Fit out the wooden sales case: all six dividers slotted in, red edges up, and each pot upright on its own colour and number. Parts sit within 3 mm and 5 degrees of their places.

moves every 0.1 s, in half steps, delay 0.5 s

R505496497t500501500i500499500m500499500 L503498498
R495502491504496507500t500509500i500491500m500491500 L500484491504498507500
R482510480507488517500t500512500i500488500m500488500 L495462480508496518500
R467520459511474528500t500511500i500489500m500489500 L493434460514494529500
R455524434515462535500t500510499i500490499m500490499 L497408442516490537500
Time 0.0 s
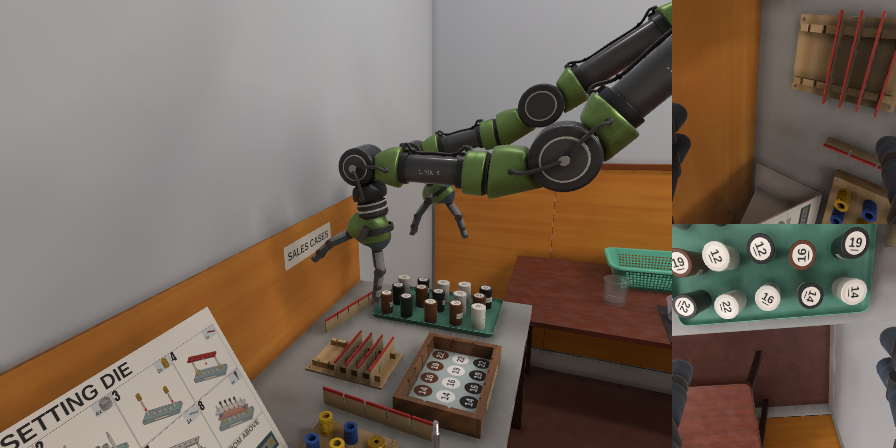C516 R571600558500600500410500544126t500425646i512574647m488574647e628514529 L503591467457588521579548462126t500575645i512426647m488426647e592529424

R453524409516450537500t500511500i500489500m500489500 L501390428518488540500
R455522390515444535500t500511500i500489500m500489500 L504384419517486541500
R463520378512440530500t500512500i500488500m500488500 L510384416516486539500
R472518371511438524500t500511500i500489500m500489500 L511386415514486536500
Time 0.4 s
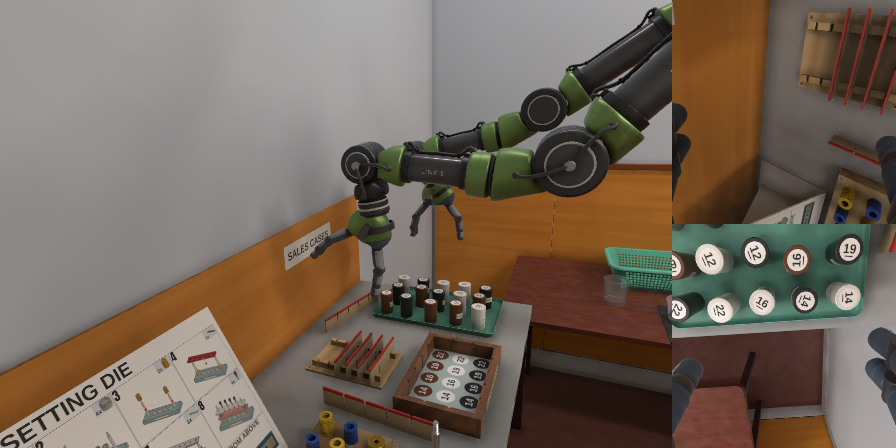C516 R568602556493600503408493539109t500436646i512562647m488562647e631519526 L502587465450584523576555465126t500575645i512426647m488426647e596533421

R482516368510438517500t500511500i500489500m500489500 L515388413512486533500
R493516363509438511500t500511500i500488500m500488500 L517390412509484532500
R503516365507440505500t500512500i500488500m500488500 L518390411509484532500
R512516364507440500500t500512500i500488500m500488500 L520392410508484530500
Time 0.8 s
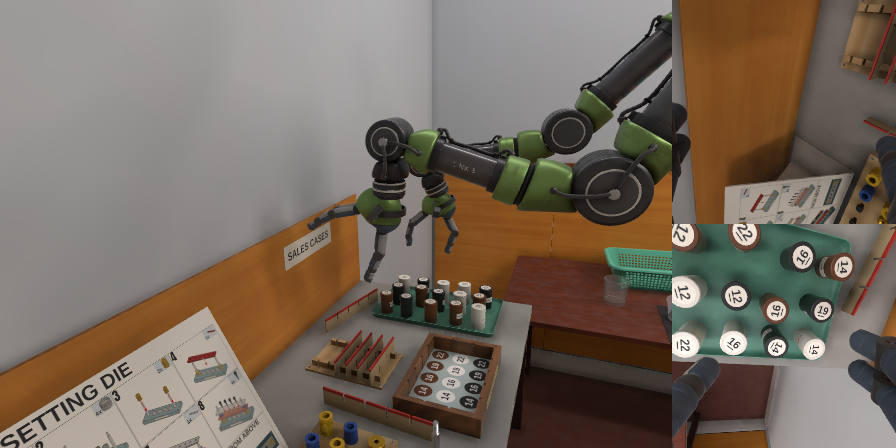C516 R560606540473596506404473510085t500448646i512550647m488550647e640532513 L502569453432568526564573476126t500575645i512426647m488426647e607542412

R522516365506442494500t500512500i500488500m500488500 L521392407507484528500
R529516366506442490500t500513500i500488500m500488500 L523396406507482528500
R536514369506442487500t500513500i500487500m500487500 L522396405504482528500
R541514371508442482500t500512500i500487500m500487500 L524400405504480528500
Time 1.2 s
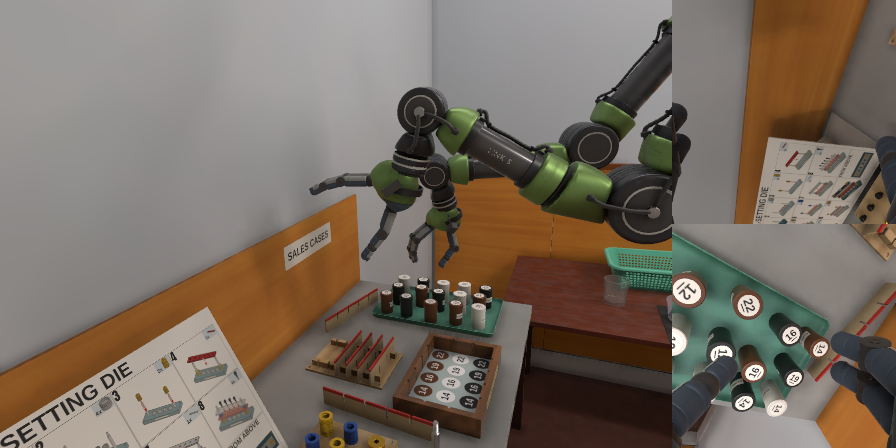C516 R557609518465594500409466476058t500462646i512537647m488537647e646538502 L504551439419553524551584485126t500575645i512426647m488426647e614546406

R549514373509444479500t500505499i500495499m500495499 L524398405503480526500
R554512377508444474500t500514494i500488496m500488496 L526400405503480526500
R556510388510448473500t500505499i500496499m500496499 L527400402503480526500
R551506404508454474500t500513495i500490497m500490497 L527402402501478527500
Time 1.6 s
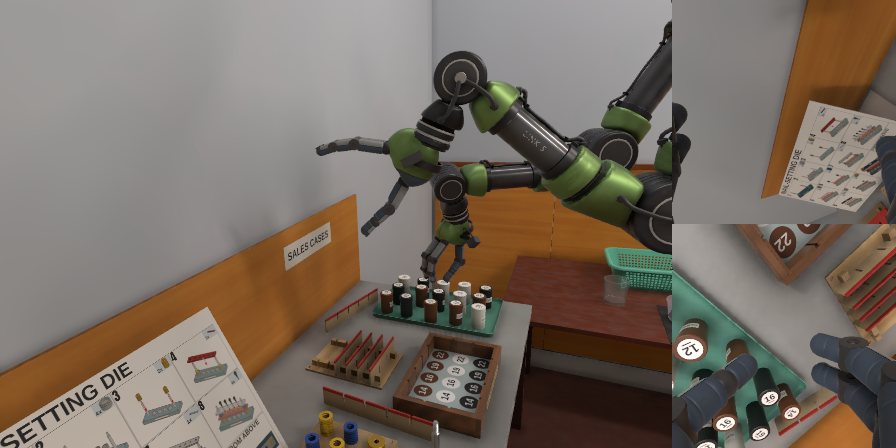C516 R561611497470595493420471447030t500477646i512523647m488523647e649540494 L507534423410539518539592493126t500575645i512426647m488426647e618548402

R539504432507466480500t500495503i500503502m500503502 L526410409500480525500
R524500461t500504499i500496499m500496499 L524422422500482521500
Rt500493503i500505502m500505502 L519444445499486514500
Ri500503501m500503501
